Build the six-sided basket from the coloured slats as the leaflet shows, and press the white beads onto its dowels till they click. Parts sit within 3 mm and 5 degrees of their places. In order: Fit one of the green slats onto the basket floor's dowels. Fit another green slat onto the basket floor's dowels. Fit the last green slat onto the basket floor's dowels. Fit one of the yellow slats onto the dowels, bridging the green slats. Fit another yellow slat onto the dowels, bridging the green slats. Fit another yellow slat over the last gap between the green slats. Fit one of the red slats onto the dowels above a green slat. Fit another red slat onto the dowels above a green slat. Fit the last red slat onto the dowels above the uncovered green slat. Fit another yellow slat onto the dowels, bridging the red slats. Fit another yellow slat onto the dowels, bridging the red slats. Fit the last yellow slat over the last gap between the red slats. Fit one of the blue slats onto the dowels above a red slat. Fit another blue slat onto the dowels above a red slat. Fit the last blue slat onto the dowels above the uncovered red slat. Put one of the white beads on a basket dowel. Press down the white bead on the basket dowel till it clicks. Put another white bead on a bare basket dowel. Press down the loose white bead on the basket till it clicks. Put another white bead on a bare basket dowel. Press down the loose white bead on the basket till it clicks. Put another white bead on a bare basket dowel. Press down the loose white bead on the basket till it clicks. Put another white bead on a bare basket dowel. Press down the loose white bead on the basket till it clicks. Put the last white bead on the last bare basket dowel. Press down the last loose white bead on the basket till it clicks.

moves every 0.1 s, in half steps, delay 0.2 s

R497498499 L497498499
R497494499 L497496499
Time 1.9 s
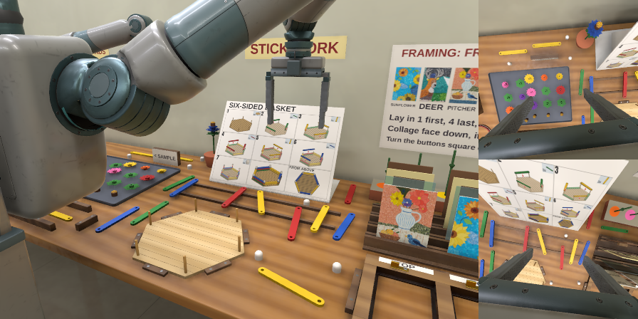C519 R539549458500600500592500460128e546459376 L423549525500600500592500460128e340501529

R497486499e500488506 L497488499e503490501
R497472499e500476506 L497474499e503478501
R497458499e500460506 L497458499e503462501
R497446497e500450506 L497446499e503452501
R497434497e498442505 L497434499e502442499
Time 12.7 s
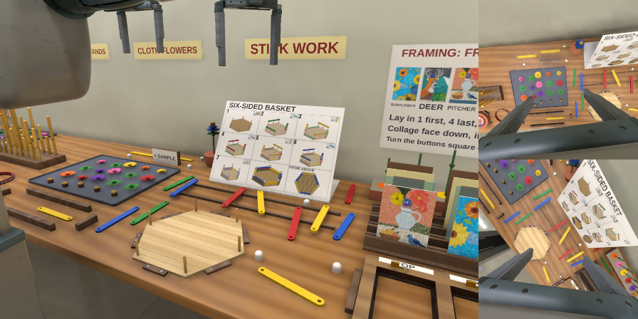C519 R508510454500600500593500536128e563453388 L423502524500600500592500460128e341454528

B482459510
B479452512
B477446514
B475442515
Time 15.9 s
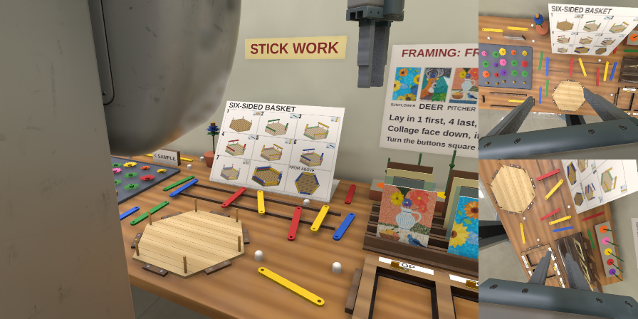C519 R577526425505600492575502566036e623459359 L467502465500600500597500474128e385454457

R592596603488456481500e460536589
R592600603490454480500e458540585
R590604602492454480500e453544587
R586610597492456480500e449548584
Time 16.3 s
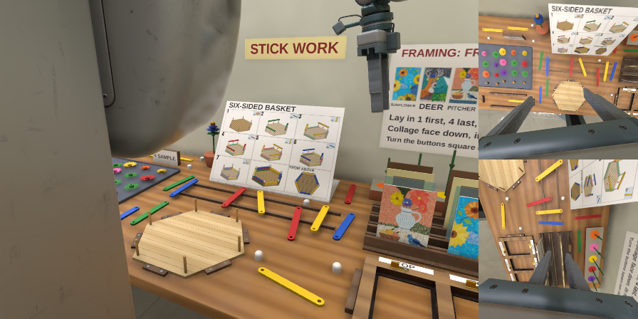C519 R590540440515598487560502580036e617465373 L467501465500600500597500474128e385454457

R572618584495462481500e450556575
R557618568496472484500
R536614542500482489500
R520608522
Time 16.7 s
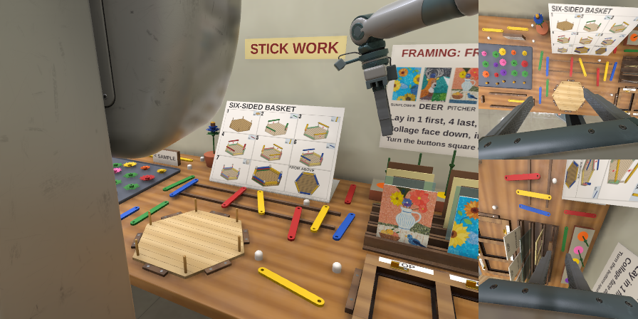C519 R602559454527595486541501591036e610473385 L467502465500600500597500474128e385454457

R507600508
R501596502
R497594499e477552518
R497592499e473550519
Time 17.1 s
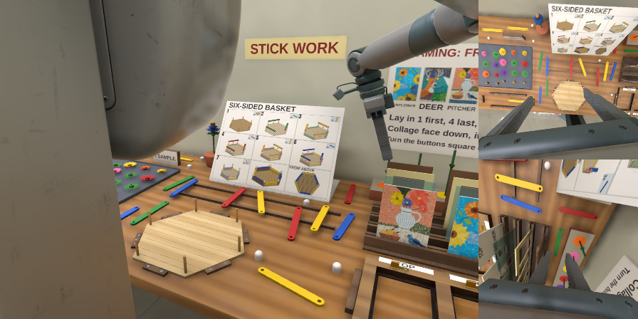C519 R605578457530595487538500593036e606483388 L467501464500600500597500474128e385454457

R497588499
R499582496
R499568496
R499550498
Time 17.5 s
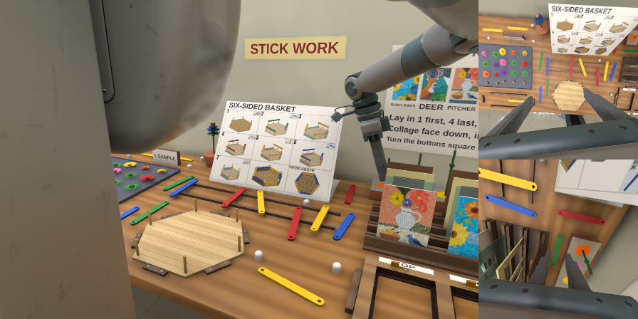C519 R605593457530594487538500593036e603490390 L467502465500600500597500474128e385453457

R497532499
R499520498
R497510499
hold
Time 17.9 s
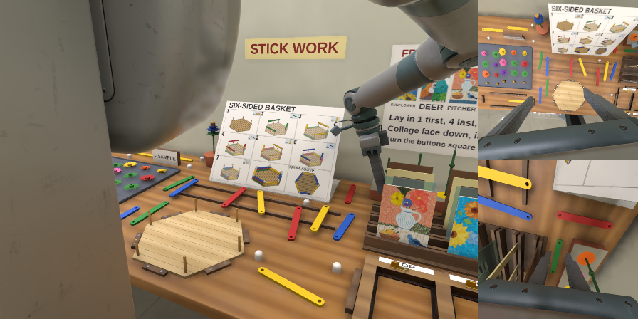C519 R605598457530595488538500593036e601495391 L467502464500600500597500474128e385453457

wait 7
R501496497
hold
hold
hold
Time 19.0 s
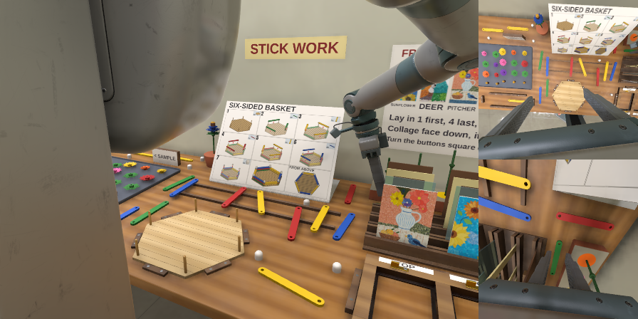C519 R605599457530595488538500593036e601495391 L467501465500600500597500474128e385453457

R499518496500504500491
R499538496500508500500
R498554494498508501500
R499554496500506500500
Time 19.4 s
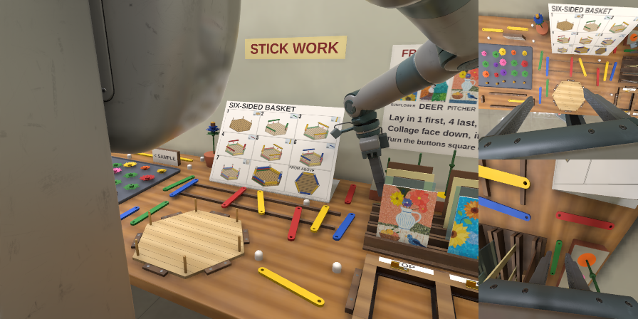C519 R605601457530595487539500592027e600497392 L467501464500600500597500474128e385453457

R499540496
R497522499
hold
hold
